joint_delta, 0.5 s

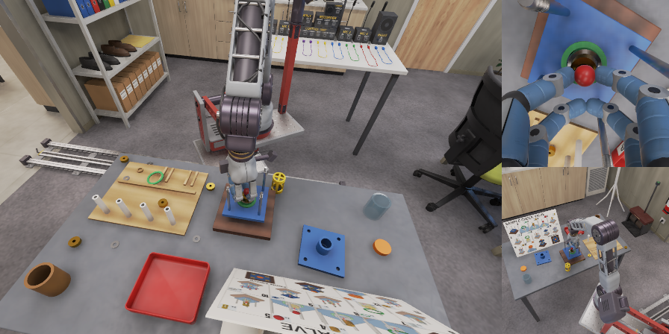R joints 31 16 113 0 51 -25, 717 -244 909, 0 0 -100, 99 -12 0, 17, tips 18 -17 147, 18 17 147, -18 7 144, -18 -6 144. Torso joints 291. Base. Camera 1062 -397 1422, -60 31 -73, 43 90 4

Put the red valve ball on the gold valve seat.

R500508507500485500485t500507498i500490496m500497499r500503499 B500500500
